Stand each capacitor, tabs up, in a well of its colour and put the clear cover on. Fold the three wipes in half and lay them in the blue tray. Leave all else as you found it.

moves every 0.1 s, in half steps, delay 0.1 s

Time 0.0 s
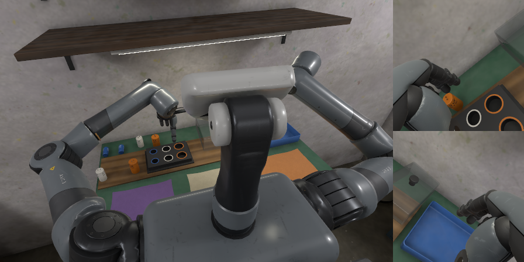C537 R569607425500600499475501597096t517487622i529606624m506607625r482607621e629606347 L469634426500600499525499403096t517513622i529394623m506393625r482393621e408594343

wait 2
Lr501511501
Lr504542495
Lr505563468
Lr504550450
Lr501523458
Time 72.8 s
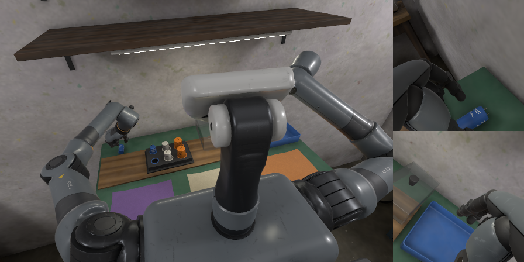C537 R569607425500600499475501597096t517487622i529606624m506607625r482607621e629606347 L399663443498595532599496517025t517482623i526425625m506456575r487460566e409605343

L489520510496488504500
L492514506496492504500
L496510504497496504500
hold
hold
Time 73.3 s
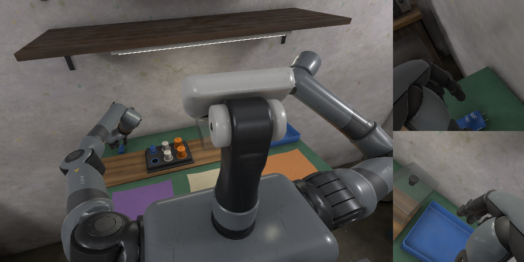C537 R569607425500600499475501597096t517487622i529606624m506607625r482607621e629606347 L397668445493596528597500525025t517482623i526425625m506456575r487460566e418606349

hold
hold
L500504500
L500508500
L499514503
L497518504t500499500i500501500
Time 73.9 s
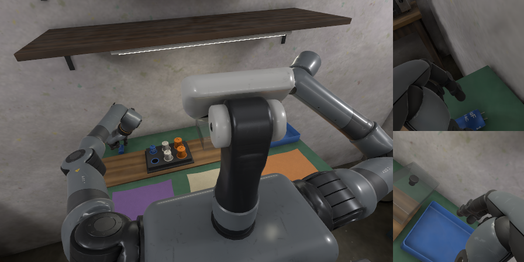C537 R569607425500600499475501597096t517487622i529606624m506607625r482607621e629606347 L397669445493596528597500525025t517482623i526425625m506456575r487460566e418606350

L500522504
L500522504
L497518504
L499514503
L499510503
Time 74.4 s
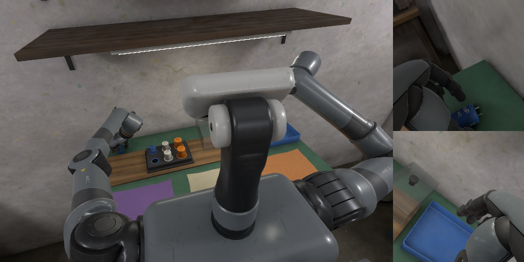C537 R569607425500600499475501597096t517487622i529606624m506607625r482607621e629606347 L396674446493596528597500525024t517481623i526426625m506456575r487460566e421608351

L499508503
hold
hold
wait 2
Lt500495500i499506500
hold
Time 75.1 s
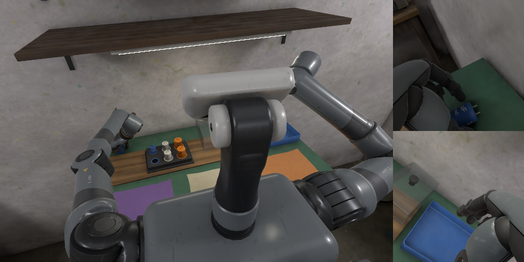C537 R569607425500600499475501597096t517487622i529606624m506607625r482607621e629606347 L396676446493596528597500525023t517481623i526427625m506456575r487460566e423609352

Li499506500
Lt500496500i499507500
Lt500496500i499507500
Lt500496500i499507499
Lt500498500i499504499
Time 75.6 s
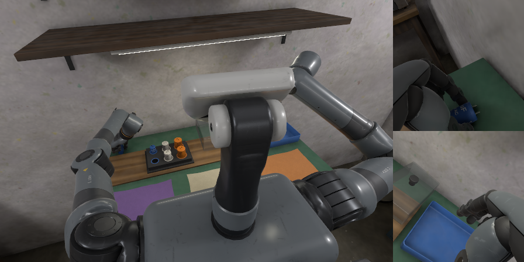C537 R569607425500600499475501597096t517487622i529606624m506607625r482607621e629606347 L396675446492596528597500525013t517475624i525436626m506456575r487460566e423609352

Lt501494498i500507497m500500498r500500498
Lt501490498i499509497m500500497r500500497
Lm500500497
Lt502490498i499509497m500500497r500500497
Li499510497m500500497r500500497
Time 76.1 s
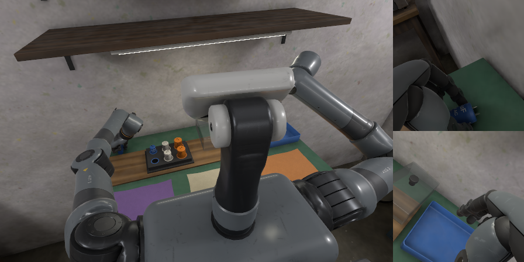C537 R569607425500600499475501597096t517487622i529606624m506607625r482607621e629606347 L396676446493596528597500525011t516474623i525437625m506456572r487460563e423609352

Lm500500497r500500497
hold
Lm500500497r500500497
L502496499
L501488497
L499476498m500500497r500499499
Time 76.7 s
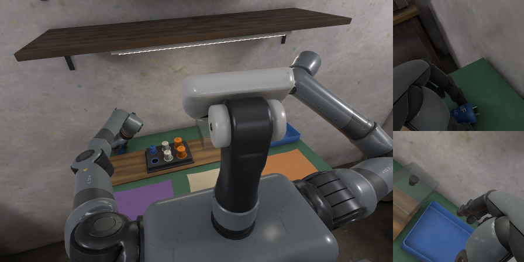C537 R569607425500600499475501597096t517487622i529606624m506607625r482607621e629606347 L396675446493596528597500525011t516474623i525438625m506456567r487460558e423609352

L498462496
L499456494500502500500
L498460487500508500500m500499499r500499499
L497472481500516500500
L493488472499526498500
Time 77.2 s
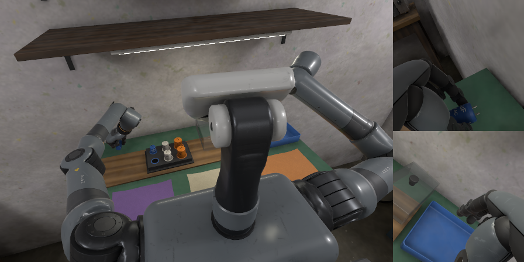C537 R569607425500600499475501597096t517487622i529606624m506607625r482607621e629606347 L396665444494595529598500521012t516474623i525438625m506455564r487458557e414605347

L491498469499532498500
L491500469500534500500
L493500468500534500500
L493500468500532500500
L491500469500532500500
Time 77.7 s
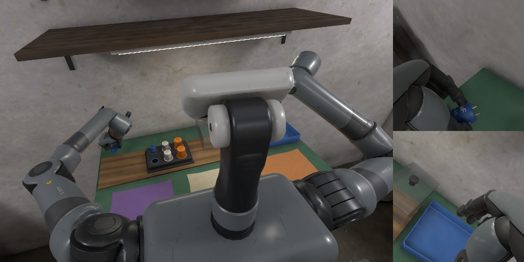C537 R569607425500600499475501597096t517487622i529606624m506607625r482607621e629606347 L395665437502596529600500494012t516474623i525438625m506455563r487458557e401604335

L491500469500534500500
L494500470500534500500
L494500470500532500500
L494500470500532500500
L493500472499530498500
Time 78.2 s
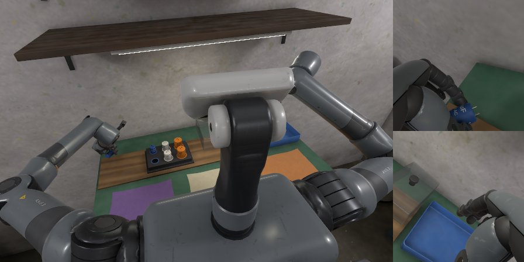C537 R569607425500600499475501597096t517487622i529606624m506607625r482607621e629606347 L393665428510596527593501464012t516474623i525438625m506455563r487458557e392601320

L491500473499528498500t504490498r500499500
L492500475500528500500
L495500476500526500500
L496500478500524500500
L496500478502524499500
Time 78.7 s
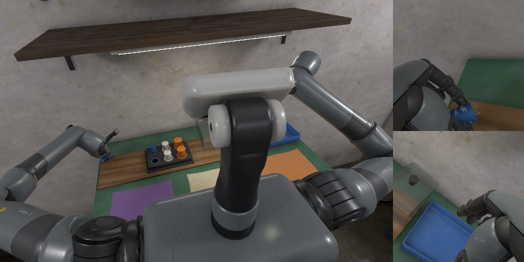C537 R569607425500600499475501597096t517487622i529606624m506607625r482607621e629606347 L391665421517596523580500440012t517474623i525437625m506455563r486457557e387599309

L494500479500522500500
L496500482499520498500
L496500484499518498500
L495502485500516500500
L498506487500514500500
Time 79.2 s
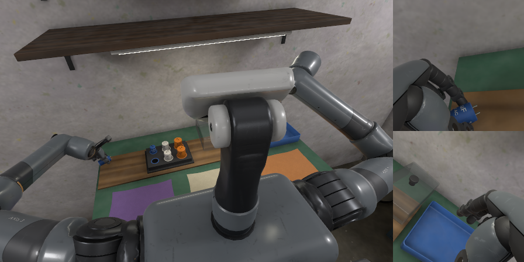C537 R569607425500600499475501597096t517487622i529606624m506607625r482607621e629606347 L390665415522596519565500424012t517474624i525437625m506455563r486457557e386596301

L497510490500510500500
L497516495500506500500
L498522496500504500500
L501522497
L500520500t501491498
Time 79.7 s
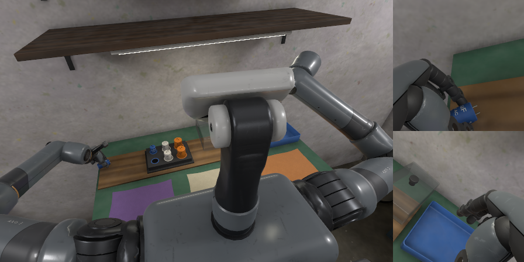C537 R569607425500600499475501597096t517487622i529606624m506607625r482607621e629606347 L390669413523596517560500420012t517474624i525437625m506455563r486457557e385598300

L500518500
L500514500
L500510500
hold
Lt503490498i499509497
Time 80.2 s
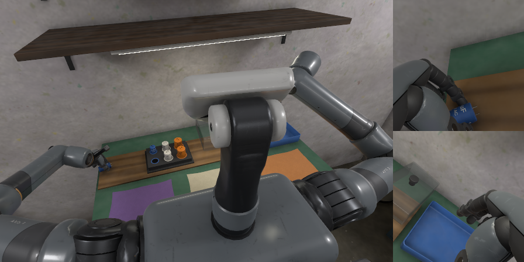C537 R569607425500600499475501597096t517487622i529606624m506607625r482607621e629606347 L390673413523596517560500420012t516474623i525438625m506455563r486457557e386599301

hold
hold
Lt501495499i499505499
L500500500t499500500i500501500
Lt500501500i500499500
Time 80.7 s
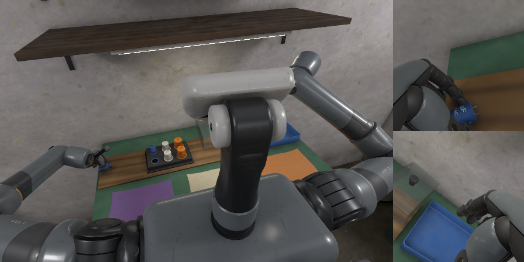C537 R569607425500600499475501597096t517487622i529606624m506607625r482607621e629606347 L390673413523596517560500420012t516475623i525437625m506455563r486457557e386600301

Lt500502500i500499500
Lt500502500i500498500
Lt500503500i500497500
Lt501505500i501492500m500501504r500501504
Lt501503500m500502507r500501505
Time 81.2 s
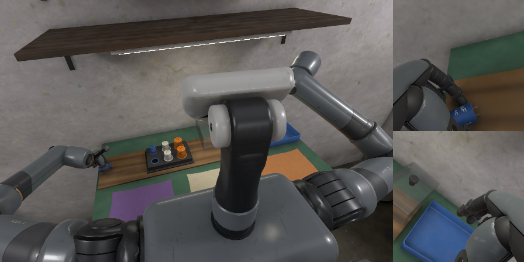C537 R569607425500600499475501597096t517487622i529606624m506607625r482607621e629606347 L390673413523596517560500420017t516478624i525434625m506455563r486457557e386600301

Lm500502507r500501505
Lm500500506r500501505
Lm500499505r500501505
hold
hold
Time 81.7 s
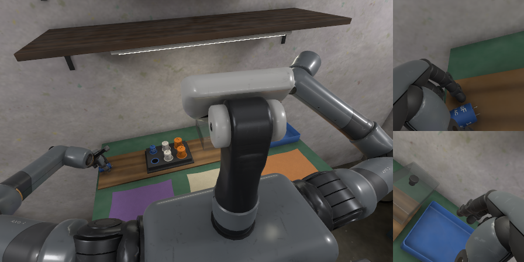C537 R569607425500600499475501597096t517487622i529606624m506607625r482607621e629606347 L390673413523596517560500420022t517481624i526427625m506456574r487459565e386600301

Lt500499500
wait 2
L500500500499500503500
L500498500497500504500
L504498498495498507500
L504500498493496512500
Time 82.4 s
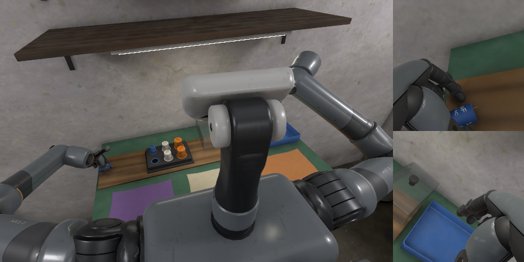C537 R569607425500600499475501597096t517487622i529606624m506607625r482607621e629606347 L390673413522596516560500420022t517480624i526427625m506456575r487459566e386599301

L504498500489496519500
L503498501487496522500
L504498503486496525500
L505500502483494529500
L506498504483494529500
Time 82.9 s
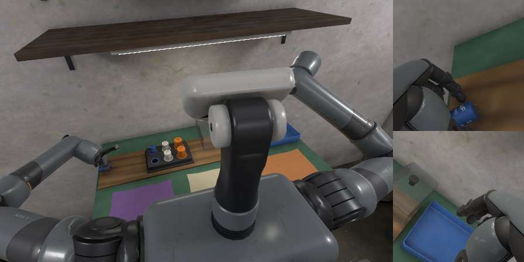C537 R569607425500600499475501597096t517487622i529606624m506607625r482607621e629606347 L390673413505600507562503422022t517480624i526427625m506456575r487459566e387598306

L506498504483494529500
L506500504483494529500
L506500504483494529500
L505500502483494529500
L504500503483494529500
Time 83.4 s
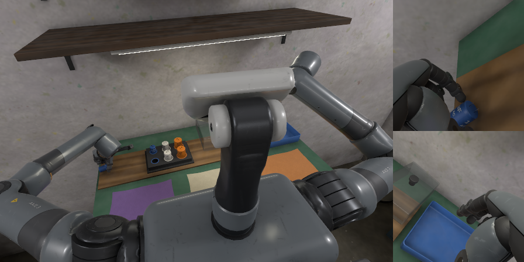C537 R569607425500600499475501597096t517487622i529606624m506607625r482607621e629606347 L391673413478597491565507425022t517480624i526427625m506456575r487459566e390600318

L506502504483494529500
L506502504485494528500
L505500502486496527500
L504500503486496525500
L504502503487496520500
